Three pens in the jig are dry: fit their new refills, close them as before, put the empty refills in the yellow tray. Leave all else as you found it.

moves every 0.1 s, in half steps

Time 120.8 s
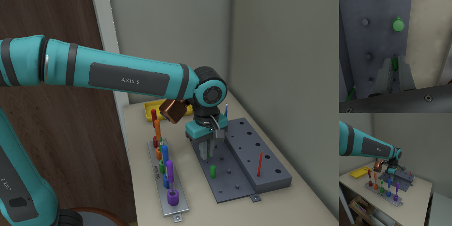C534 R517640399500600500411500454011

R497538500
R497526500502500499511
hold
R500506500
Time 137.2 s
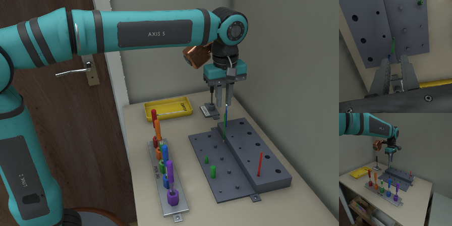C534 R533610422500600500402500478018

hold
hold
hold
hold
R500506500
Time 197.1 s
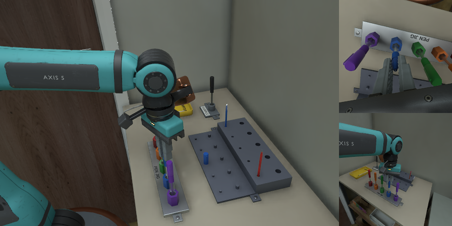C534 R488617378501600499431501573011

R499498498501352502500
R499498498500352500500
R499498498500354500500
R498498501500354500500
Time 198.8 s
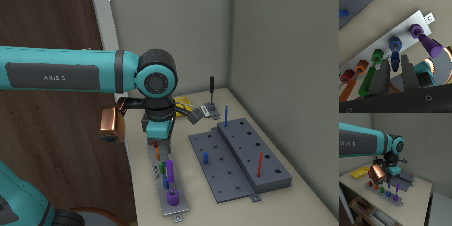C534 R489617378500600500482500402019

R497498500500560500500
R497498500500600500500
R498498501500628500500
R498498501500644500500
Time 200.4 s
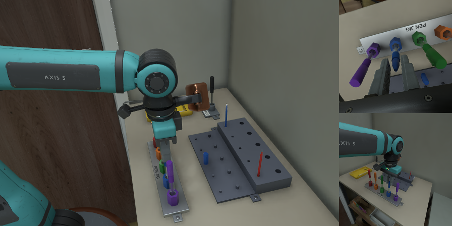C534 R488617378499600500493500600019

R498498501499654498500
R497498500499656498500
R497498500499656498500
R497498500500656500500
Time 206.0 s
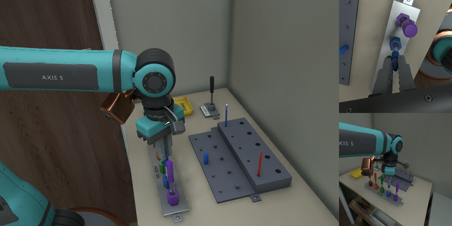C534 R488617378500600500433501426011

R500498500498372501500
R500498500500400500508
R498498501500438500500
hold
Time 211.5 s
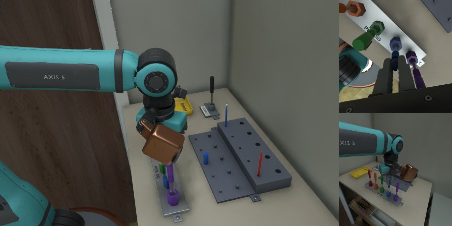C534 R488617378499600500596501472011

R497498500500344500500
R497498500500344500500
R498498501500346500500
R497498500502346499500
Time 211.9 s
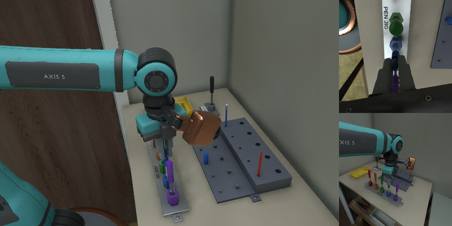C534 R488617378500600499585501552011

R497498500502346499500
R497498500502346499500
R497498500500344500500
R497498500500344500500
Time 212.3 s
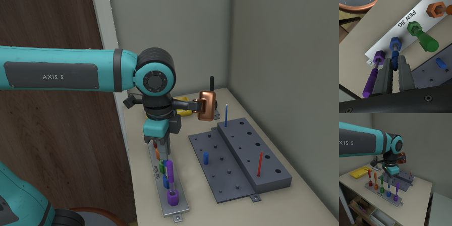C534 R488617378501600500519500598011

R497498500501344502500
R499498498501346502500
R499498498501346502500
R500498500500346500500
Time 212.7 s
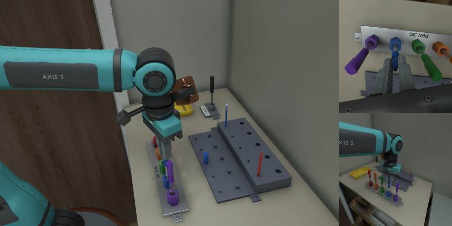C534 R488617378500600500440500580011

R498498501500346500500
R498498501500344500500
R497498500500344500500
R497498500500344500500
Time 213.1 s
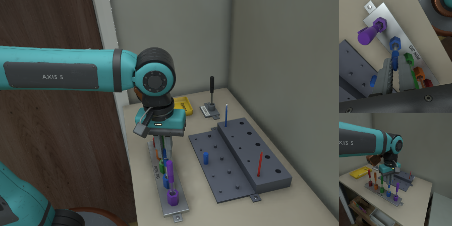C534 R488617378501600500400501510011

R497498500500346500500
R499498498498346501500
R499498498498346501500
R500498500498350501500
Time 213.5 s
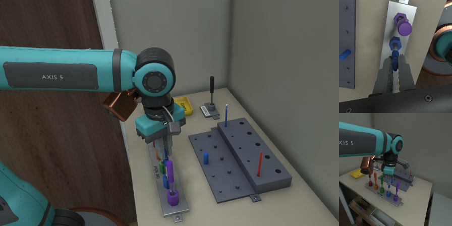C534 R488616378500600500426501433011

R498498501500372500500
R498498501500400500508
R497498500500438500500
hold
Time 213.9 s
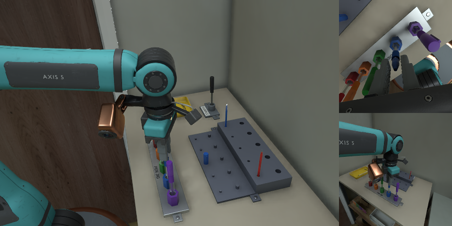C534 R488616379500600501477501403019

hold
hold
hold
hold
R497498500500528500500
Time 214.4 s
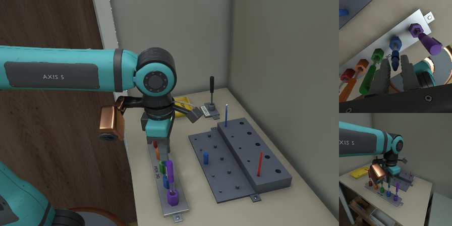C534 R488616378500600500482500402019

R498498501500560500500
R498498501500600500500
R498498501500626500500
R499498498500644500500
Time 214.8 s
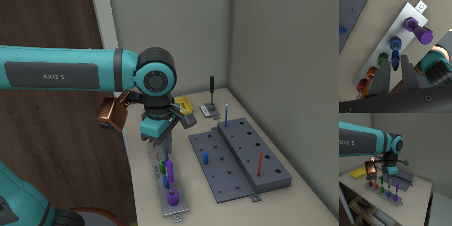C534 R488616379500600500444500417019

R499498498500652500500
R499498498500654500500
R497498500500654500500
R497498500500654500500
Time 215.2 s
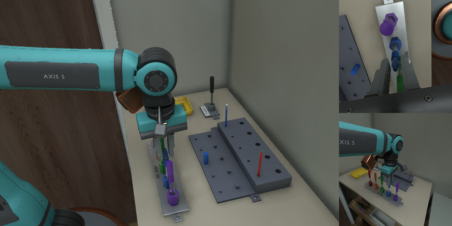C534 R488616378500600500404500474019

R497498500502656499500
R497498500500656497500
R497498500499656498500
R497498500499654498500
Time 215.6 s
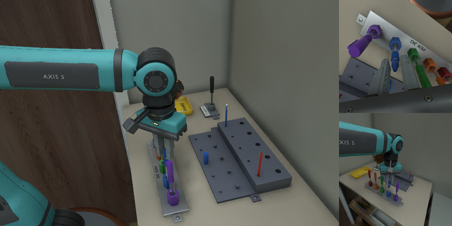C534 R488616378500600500416500554019

R497498500500654500500
R497498500500654500500
R497498500500654500500
R498498501499654498500
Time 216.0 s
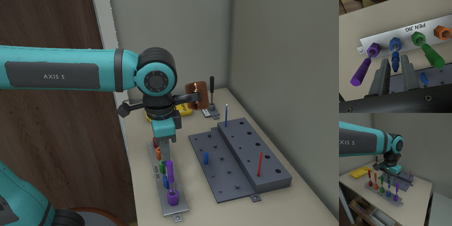C534 R488616378499600500483500598019

R498498501499656498500
R497498500499656498500
R497498500499656498500
R499498498500654500500
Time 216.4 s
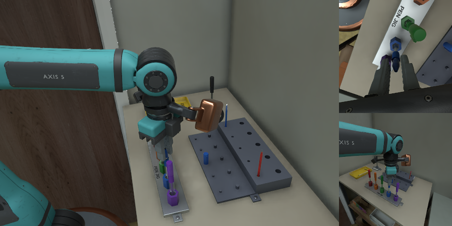C534 R488617378500600500569500572019

R497498500500654500500
R500498500500654500500
R498498501498654501500
R498498501498654501500
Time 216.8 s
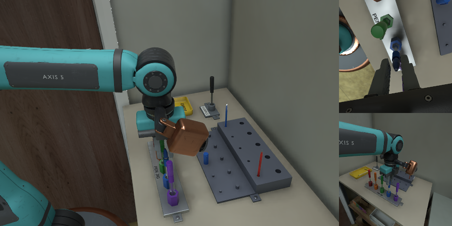C534 R488616378500600500600500498019

R497498500498656501500
R497498500500656500500
R497498500500652500500
R497498500500628500500
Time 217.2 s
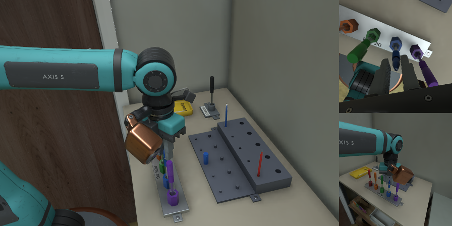C534 R488616378500600500566500425019

R499498498500598500500
R499498498500560500500
R499498498500532500500
hold
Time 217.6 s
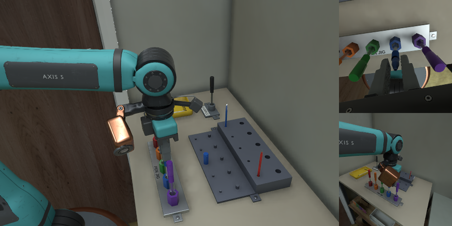C534 R488616378500600500528500404019

R498498501501504502490
hold
hold
hold
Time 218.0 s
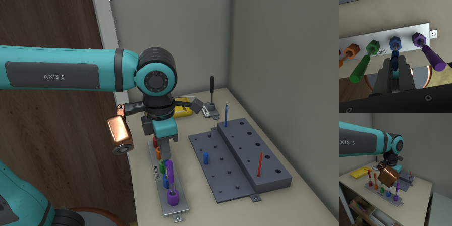C534 R488616378499600500526500403011

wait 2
R497498500500472500500
R497498500500442500500
R497498500500402500500
R497498500502378499500
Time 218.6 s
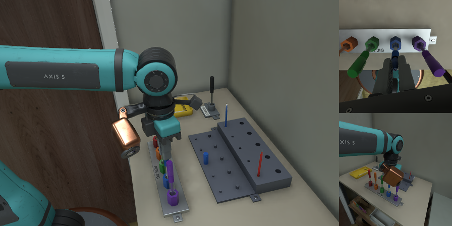C534 R488616378499600500547500412011

R497498500502360499500
R497498500502354499500
R497498500500352500500
R497498500499350498500
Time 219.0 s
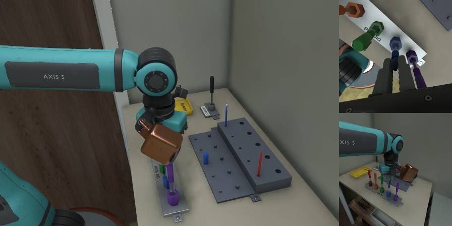C534 R488616378499600500595501469011

R498498501499350498500
R498498501502350499500
R497498500500350500500
R497498500500350500500
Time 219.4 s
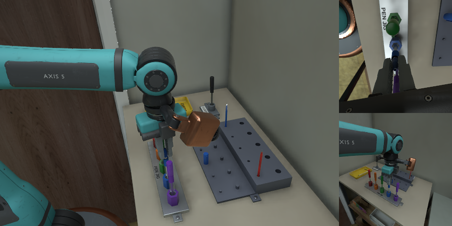C534 R488616378500600500588501547011

R497498500500350500500
R497498500502352499500
R497498500500352500500
R497498500500352500500
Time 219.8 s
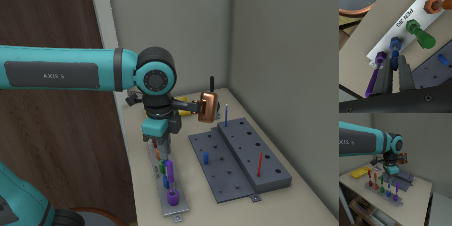C534 R488616378500600499528500596011

R497498500500350500500
R497498500501350502500
R499498498501350502500
R499498498501350502500
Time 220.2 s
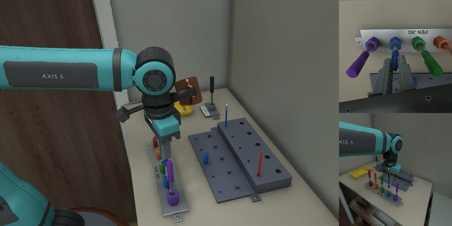C534 R488616379501600499459501591011

R499498498501350502500
R497498500500350500500
R498498501500352500500
R498498501500356500500
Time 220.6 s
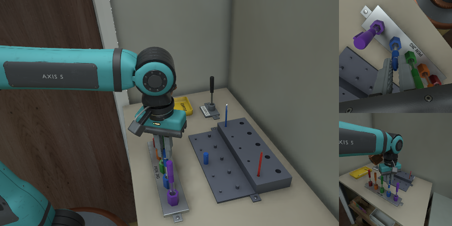C534 R488616378501600500403501524011

R498498501500376500500
R499498498500404500500
R499494498500440500500
R499492498
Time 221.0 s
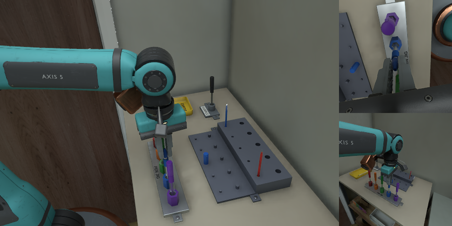C534 R488616378501600500406501467011

hold
R497494500
hold
hold
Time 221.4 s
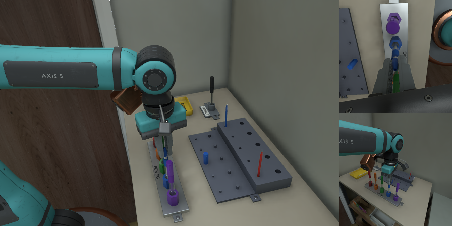C534 R488615378500600500407501462011

R497482500
R500466500
R506440501
R518426504500504500500
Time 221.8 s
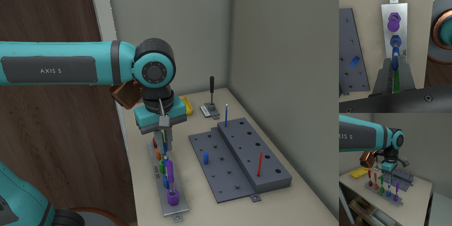C534 R489610378500600500407501462011

R554434513500510500500
R591456521500516500500
R622494526500520500500
R633528528500522500500
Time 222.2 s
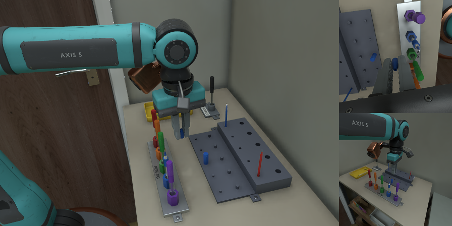C534 R502604381500600500405500470011

R619566526500520500500
R598598521500518500500
R568626516
R543642509500508500500
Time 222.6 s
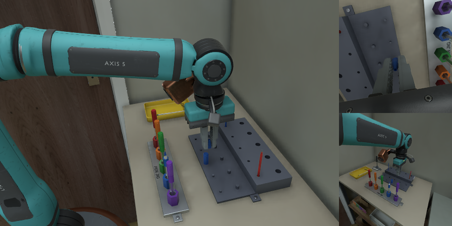C534 R518619385499600500402499479011

R521644505
R508634501500502497500
R501604502
R498574501
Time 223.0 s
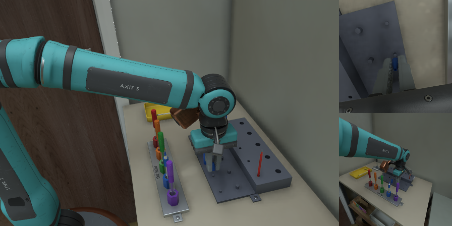C534 R520639385500600500402500480011

R497548500
R497532500500500500511
R497520500
hold
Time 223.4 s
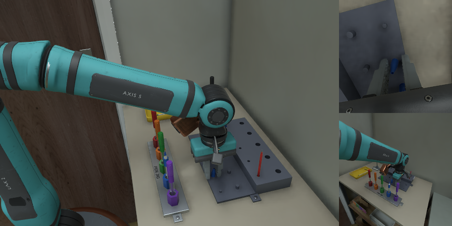C534 R520645385500600500402500480022

hold
hold
hold
hold
R499484498
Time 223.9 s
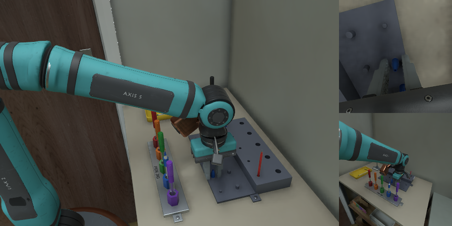C534 R520645385500600500402500480022

R499466498
R497432500
R496402501503502500496
R490380500511508502500
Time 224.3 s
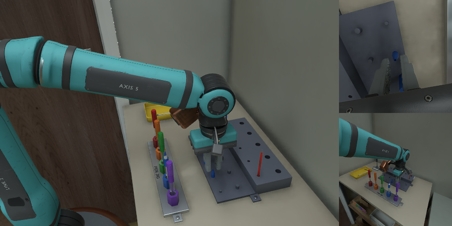C534 R520637385500600500402500480018

R485372496520514503500
R477376495528520505500
R471386494535524504500
R468402493540526504500
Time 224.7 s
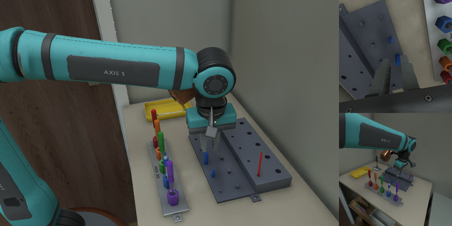C534 R516616384499599515400500491018

R467420494543528501500
R467440494543528501500
R467458494543530499500
R467472494543530499500
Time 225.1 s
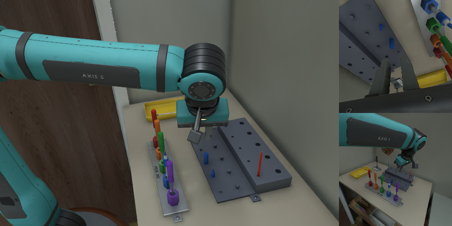C534 R511607384502593537400500506018

R467482494544530496500
R467488494543528494500
R465492493541528493500
R465494493542530490500
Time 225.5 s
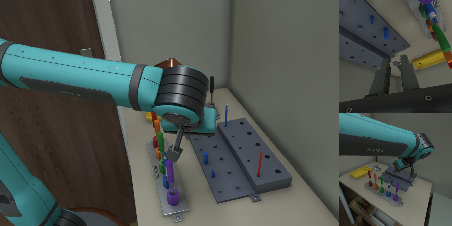C534 R507605383511583555402500520018

R465494493541530488500
R467494494540530487500
R467494494540528487500
R467496494540530484500
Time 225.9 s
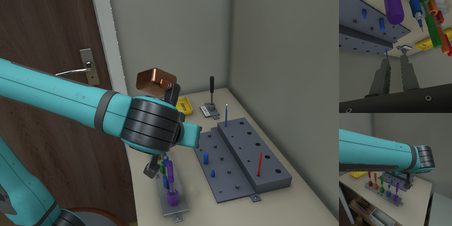C534 R502605382525568568406500535018

R465496493539530482500
R465496493538530481500
R465494493537530479500
R467494494537528479500
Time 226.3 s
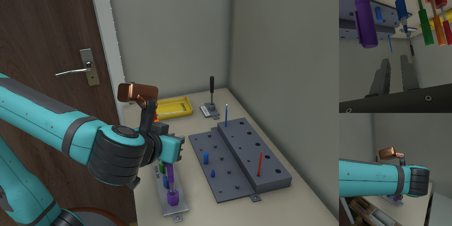C534 R496604381545547576414500551018

R467494494535528477500
R467496494534528476500
R468498493533530474500
R470508492530528476500
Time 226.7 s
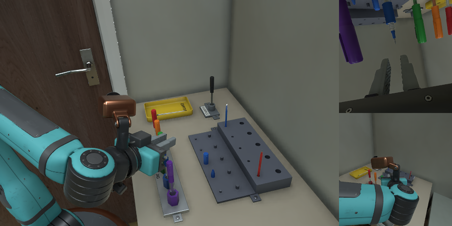C534 R491604380561526575423500564018

R475518493525522480500
R482534496517514486500
R490542497509508491500
R496546498
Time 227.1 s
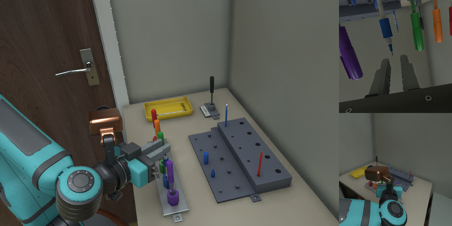C534 R489609379569514571428500570018

R499542498
R499528498
hold
hold
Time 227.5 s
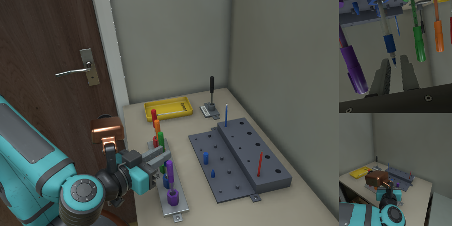C534 R489613379569514571429500570018

R498500501500500500488
hold
hold
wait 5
R500500497
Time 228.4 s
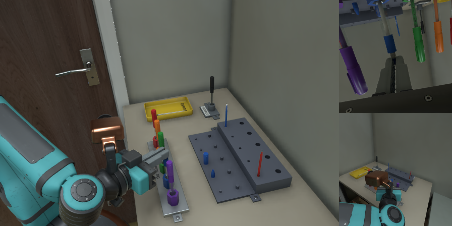C534 R489613379569514571429500570004

hold
hold
R502500499
hold
hold
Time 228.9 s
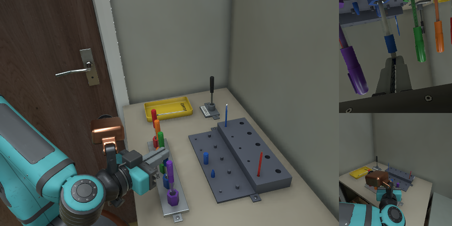C534 R489613379569514571429500570004

hold
R499488498
R499470498
R499438498
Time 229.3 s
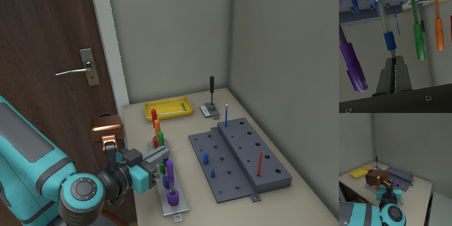C534 R489611379569514571429500570004

R499408498
R499378498
R500358500
R498348504500498500500
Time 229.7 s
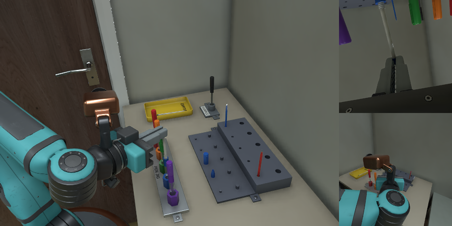C534 R489597379569514571429500570004

R497350507498494501500
R494374519493484505500
R493406532487472509500
R493448545484462512500
